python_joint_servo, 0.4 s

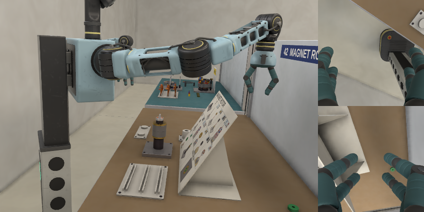R joints 98 51 -72 60 82 -113 53, 543 -425 1162, 0 0 -100, 70 -71 0, 39, tips 18 -28 132, 19 28 131, -19 27 131, -19 -27 131. L joints 95 99 -80 136 -80 101 -52, 310 350 1076, 0 0 -100, 0 -100 0, 112, tips 19 66 131, 19 -66 131, -19 -66 131, -19 66 131. Torso joints 742. Base. Camera -191 -1140 1314, 42 88 -23, 90 -42 5
right.servo_j([1.712, 0.899, -1.256, 1.045, 1.428, -1.981, 0.922])
right.gripper.move(0.039)
right.move_thumb(0.018, -0.028, 0.132)
right.move_index(0.019, 0.028, 0.131)
right.move_middle(-0.019, 0.027, 0.131)
right.move_ring(-0.019, -0.027, 0.131)
left.servo_j([1.658, 1.724, -1.395, 2.371, -1.392, 1.761, -0.907])
left.gripper.move(0.112)
left.move_thumb(0.019, 0.066, 0.131)
left.move_index(0.019, -0.066, 0.131)
left.move_middle(-0.019, -0.066, 0.131)
left.move_ring(-0.019, 0.066, 0.131)
torso.move(0.742)
base.move(0.000, 0.000, 0.000)

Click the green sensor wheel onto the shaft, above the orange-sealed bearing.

right.servo_j([1.712, 0.898, -1.257, 1.046, 1.428, -1.981, 0.923])
right.move_index(0.019, 0.027, 0.131)
left.servo_j([1.657, 1.725, -1.396, 2.370, -1.393, 1.760, -0.910])
base.move(-0.027, -0.113, 0.004)
